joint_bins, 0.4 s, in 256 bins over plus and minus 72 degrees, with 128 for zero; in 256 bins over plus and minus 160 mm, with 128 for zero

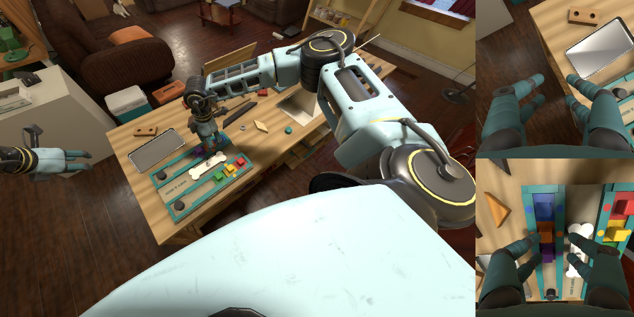R joints 92 30 -109 93 -89 72 54, 478 -102 97, -1 1 -100, -99 -16 0, 38, tips 19 -27 130, 19 27 131, -19 27 131, -19 -27 131. L joints 103 69 -113 106 -98 54 -68, 543 301 165, 40 -13 -90, -31 -95 0, 32, tips 19 24 131, 19 -23 131, -19 -24 131, -19 24 131. Torso joints 825. Base. Camera 112 -30 606, 42 -23 -88, -47 -88 0

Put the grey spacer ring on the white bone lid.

127 128 128 123 128 128 123 88 128 128 128 128 128 128 128 128 128 128 128 128 128 128 128 128 128 128 128 73 128 128 128 128 128 128 128 128 128 128 128 128 128 128 128 128
